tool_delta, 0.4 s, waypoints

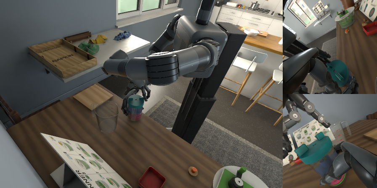R 26 688 644, 44 42 -79, -87 1 -49, 80, tips 16 -3 124, 28 93 125, 6 94 125, -17 92 121. L 29 572 644, -1 100 0, -98 -1 21, 96, tips 16 13 122, 29 -104 124, 6 -107 124, -13 -40 67. Base. Camera 747, 6 65 75, 100 -10 0

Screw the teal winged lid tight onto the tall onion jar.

R500500501500500500485t502542500i498475499m500487499r500493500 L502499501500499415500t500500500i501498500m500500500r500500500 B500500500
